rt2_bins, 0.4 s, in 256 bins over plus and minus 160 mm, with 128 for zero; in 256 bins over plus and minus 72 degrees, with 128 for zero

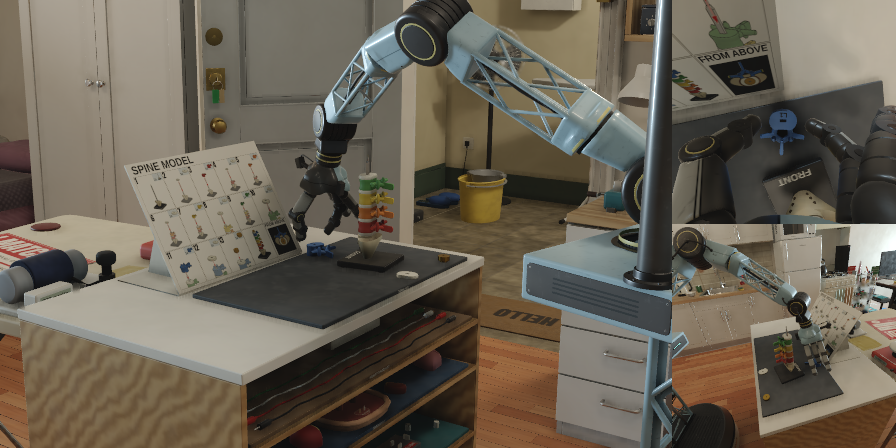R 908 102 73, 28 -2 -96, 1 -100 2, 59, tips 0 -43 176, 30 120 161, 0 39 178, -30 125 156. Base. Camera -864 1511 638, 75 -62 -24, -64 -77 0

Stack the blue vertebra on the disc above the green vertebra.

0 128 128 104 128 128 128 156 128 128 128 128 128 128 128 128 128 128 128 128 128 128 128
